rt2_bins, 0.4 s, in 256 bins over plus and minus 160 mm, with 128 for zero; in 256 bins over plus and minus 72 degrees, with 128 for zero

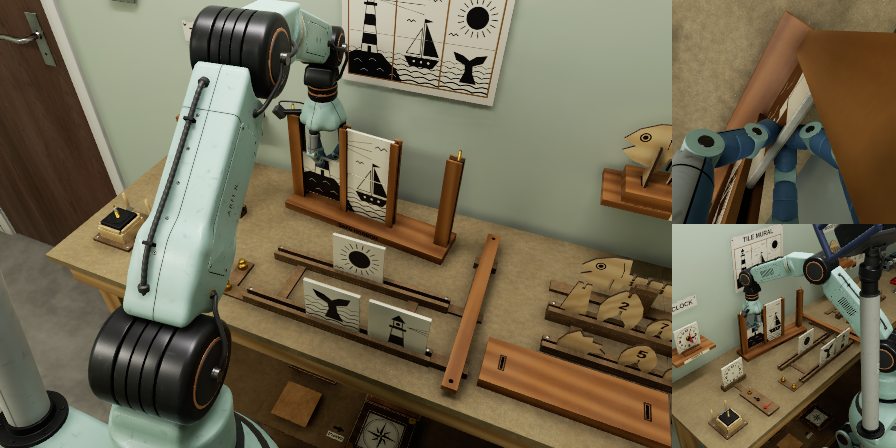R 568 84 137, -2 1 -100, 99 -10 -2, 1, tips 0 -12 146, 4 5 145, -6 5 144. Base. Camera -248 -314 754, 68 31 -66, 40 -91 -1

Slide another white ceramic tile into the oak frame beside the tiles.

0 128 128 115 128 128 128 211 128 128 128 128 128 128 128 128 128 128 128 128
